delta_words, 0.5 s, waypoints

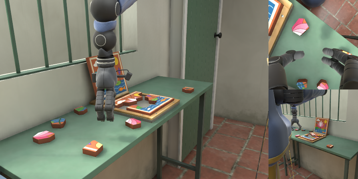R -96 325 783, 0 100 0, -7 0 -100, 52, tips 0 -38 161, 15 37 163, -15 37 163. Base. Camera 1189, -1 28 96, 100 2 0

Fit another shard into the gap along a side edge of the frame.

R left 32 down 14 near 125 cw 20 open 1t500500500i500500500m500500500 B500500500
